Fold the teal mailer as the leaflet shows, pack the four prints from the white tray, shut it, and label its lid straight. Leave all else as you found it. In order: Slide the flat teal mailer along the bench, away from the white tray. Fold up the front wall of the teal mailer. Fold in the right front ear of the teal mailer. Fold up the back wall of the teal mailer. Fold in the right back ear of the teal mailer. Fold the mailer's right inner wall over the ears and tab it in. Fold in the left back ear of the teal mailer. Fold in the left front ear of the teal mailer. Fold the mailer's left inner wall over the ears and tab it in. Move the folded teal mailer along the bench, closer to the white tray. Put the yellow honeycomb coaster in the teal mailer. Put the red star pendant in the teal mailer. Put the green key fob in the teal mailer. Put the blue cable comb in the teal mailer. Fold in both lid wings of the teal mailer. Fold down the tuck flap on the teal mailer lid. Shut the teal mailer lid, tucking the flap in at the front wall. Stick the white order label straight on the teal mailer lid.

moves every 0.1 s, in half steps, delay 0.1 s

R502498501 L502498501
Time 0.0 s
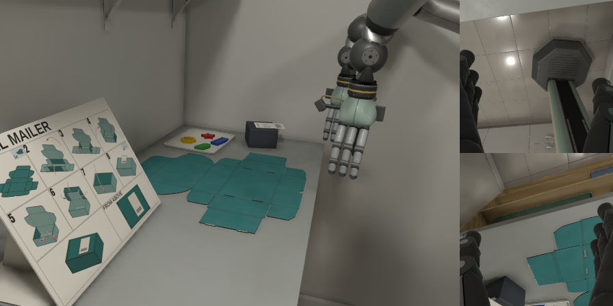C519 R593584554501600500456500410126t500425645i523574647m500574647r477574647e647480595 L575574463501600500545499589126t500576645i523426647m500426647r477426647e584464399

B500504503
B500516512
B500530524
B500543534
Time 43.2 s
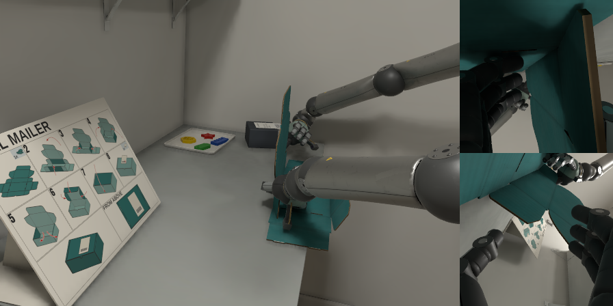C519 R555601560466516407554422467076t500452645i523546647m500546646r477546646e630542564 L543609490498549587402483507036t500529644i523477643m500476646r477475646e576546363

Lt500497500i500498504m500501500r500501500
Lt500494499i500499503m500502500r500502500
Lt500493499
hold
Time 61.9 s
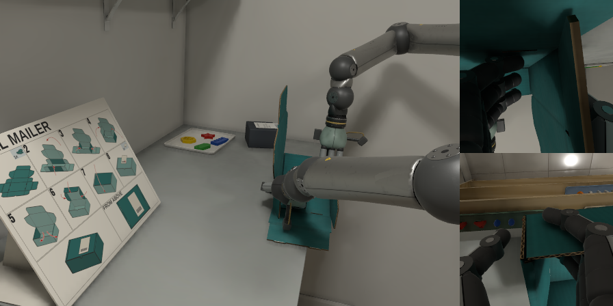C519 R583611529498600493479492403034t500467645i523515646m500519647r477519647e636510578 L543609490499549587402484507037t500530645i523478643m500475646r477475646e576546364

R501504504t500522495m500485495r500485495
Rt500519496i500497501
Rt500518495i500499500r500488496
hold
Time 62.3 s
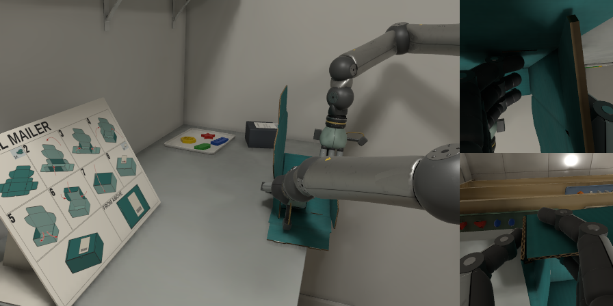C519 R582611529498600493479492403019t500480644i523511647m500517647r477517647e636510578 L543609490499549587402484507037t500530645i523478643m500475646r477475646e576546364

hold
Rm500485494r500487495
hold
hold
Rt500516497i500501500m500486495r500486495
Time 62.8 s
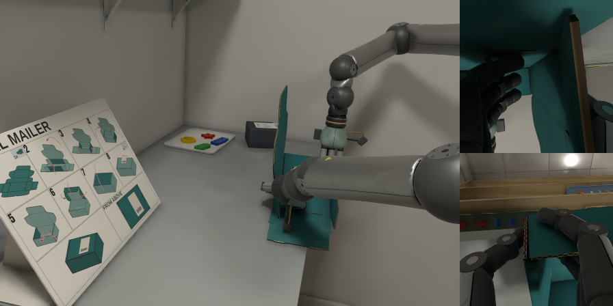C519 R583611530498600493479492403019t500481644i523511647m500518647r477518647e636510578 L543609490499549587402484507037t500530645i523478643m500475646r477475646e576546364

Rt500516496
hold
hold
hold
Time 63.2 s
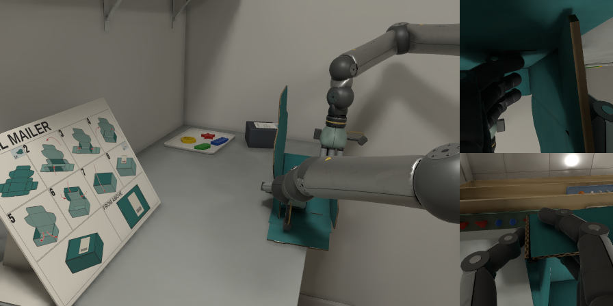C519 R583611530498600493479493403017t500483645i523511647m500518647r477518647e636510578 L543609490499549587402484507037t500530645i523478643m500475646r477475646e576546364

hold
hold
hold
hold
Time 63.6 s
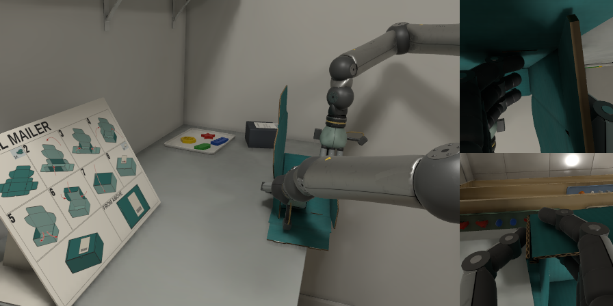C519 R583611530498600493479493403015t500484645i523512647m500517646r477517647e636510578 L543609490499549587402484507037t500530645i523478643m500475646r477475646e576546364

hold
hold
Rt500510498m500492499r500492500
Rt500521492m500486495r500486495
